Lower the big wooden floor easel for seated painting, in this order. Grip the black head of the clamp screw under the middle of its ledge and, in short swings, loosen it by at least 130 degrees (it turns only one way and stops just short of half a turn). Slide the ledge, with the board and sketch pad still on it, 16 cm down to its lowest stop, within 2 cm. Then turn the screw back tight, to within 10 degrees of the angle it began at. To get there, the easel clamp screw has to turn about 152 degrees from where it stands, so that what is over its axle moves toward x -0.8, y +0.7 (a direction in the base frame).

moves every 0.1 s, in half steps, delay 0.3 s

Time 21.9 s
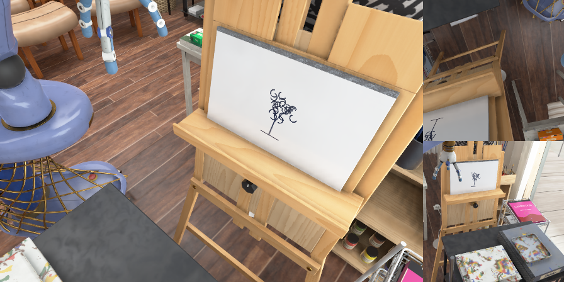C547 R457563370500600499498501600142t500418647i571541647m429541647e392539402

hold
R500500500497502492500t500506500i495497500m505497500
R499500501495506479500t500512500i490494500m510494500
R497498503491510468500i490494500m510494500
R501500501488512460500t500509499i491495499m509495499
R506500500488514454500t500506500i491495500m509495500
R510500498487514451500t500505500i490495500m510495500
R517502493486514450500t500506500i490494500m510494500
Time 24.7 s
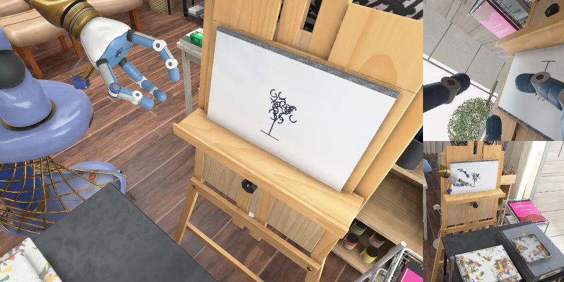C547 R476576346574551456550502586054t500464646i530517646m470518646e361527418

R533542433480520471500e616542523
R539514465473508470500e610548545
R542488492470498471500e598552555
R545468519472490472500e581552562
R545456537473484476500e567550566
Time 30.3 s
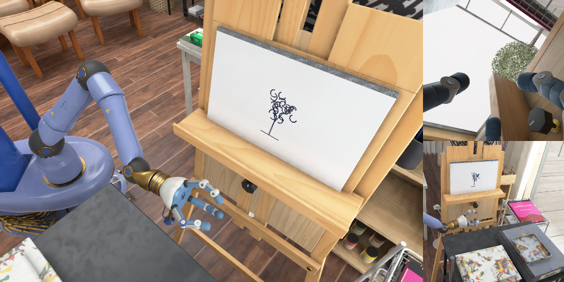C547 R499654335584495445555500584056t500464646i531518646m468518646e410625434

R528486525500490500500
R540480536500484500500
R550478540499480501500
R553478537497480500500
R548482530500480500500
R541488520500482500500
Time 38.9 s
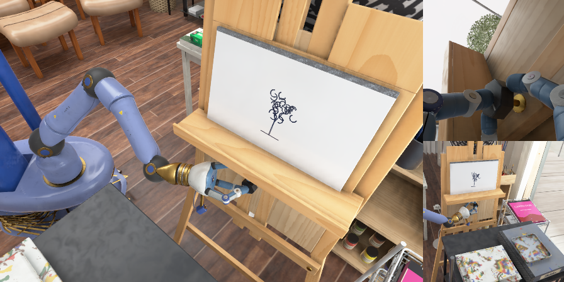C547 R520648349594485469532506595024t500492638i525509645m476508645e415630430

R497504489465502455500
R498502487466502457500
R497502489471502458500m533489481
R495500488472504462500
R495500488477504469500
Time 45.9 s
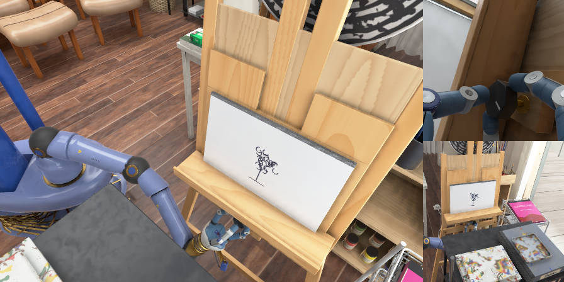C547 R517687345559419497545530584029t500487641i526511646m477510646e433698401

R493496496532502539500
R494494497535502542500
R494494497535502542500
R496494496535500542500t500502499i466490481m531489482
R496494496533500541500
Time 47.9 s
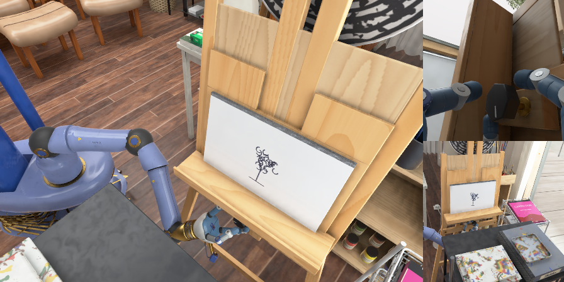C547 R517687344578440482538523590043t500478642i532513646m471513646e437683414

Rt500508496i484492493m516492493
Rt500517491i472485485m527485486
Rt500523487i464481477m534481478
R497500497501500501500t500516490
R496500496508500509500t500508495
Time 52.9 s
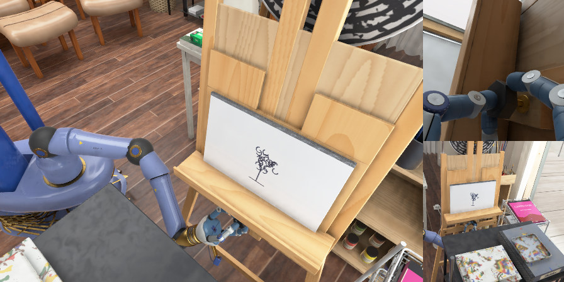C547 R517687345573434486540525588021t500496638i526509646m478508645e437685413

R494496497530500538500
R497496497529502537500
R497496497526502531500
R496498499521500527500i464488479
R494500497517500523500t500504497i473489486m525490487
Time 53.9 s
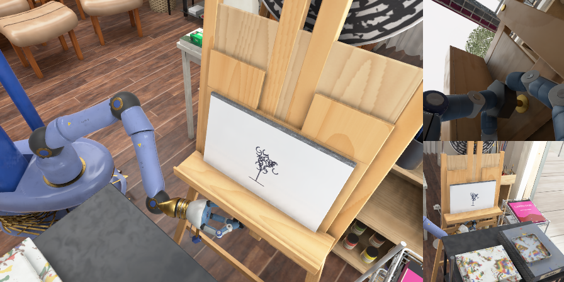C547 R516687344594493468533503594022t500495638i526508646m477507645e429650429

Rt500490503i504504500m497503500
Rt500478506i507508501m491509501
Rt500476507i506508501m491511501
Rt500481505i502506500m495508501
R501498501t500490502m500503500
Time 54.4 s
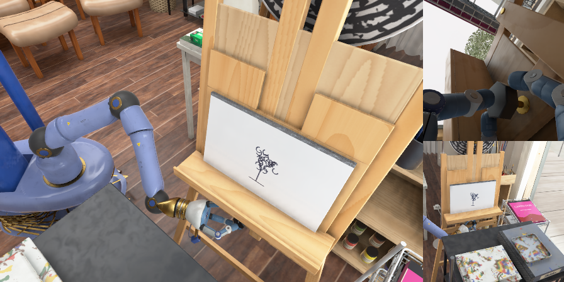C547 R516687344594495467533502594029t500491639i528510646m473509645e428649429

Rt500495501i498501500m502500500
R500500503m502499500
Ri499500500
Rt500499500
R492500500501504501500
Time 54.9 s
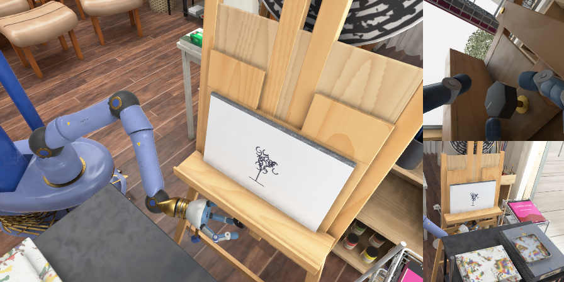C547 R516687344594495468533502595057t500466646i533518647m467519647e428649429

R477504501501510501500
R462508504501514501500
R449512503502520504500
R442516499503522503500
R440522498503522503500e492498539
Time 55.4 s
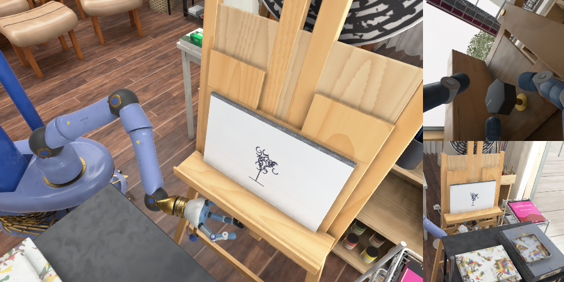C547 R515687345594495466535501594057t500464646i532518647m468518646e427648431

R446522495503522503500
R453520493503518503500
R467516495501512501500
R486508498
R496502499500504500500
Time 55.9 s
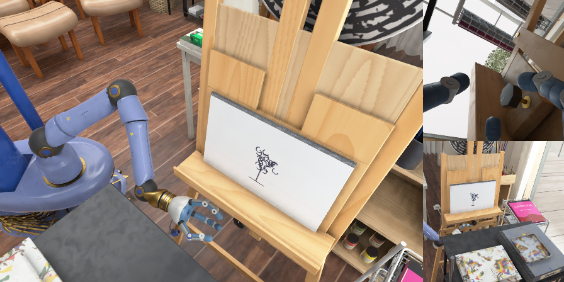C547 R499692344585499447553500585057t500464646i531518647m468518646e425646440

hold
hold
hold
hold
hold
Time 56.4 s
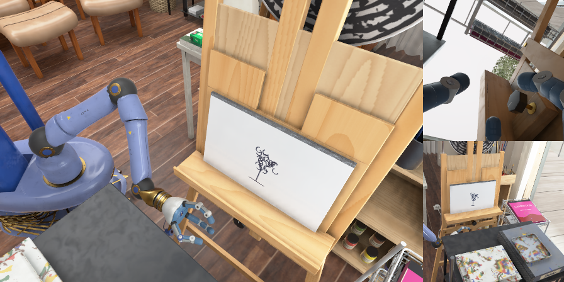C547 R494695343582500442558500582057t500464646i531518647m468518646e424646442

hold
hold
hold
hold
hold
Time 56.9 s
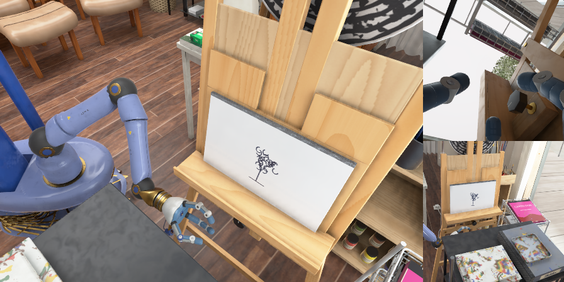C547 R494695343582500442558500582057t500464646i531518647m468518646e424646442

hold
hold
hold
hold
hold
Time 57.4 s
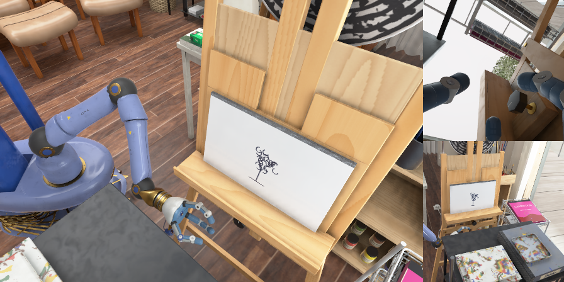C547 R494695343582500442558500582057t500464646i531518647m468518646e424646442

done
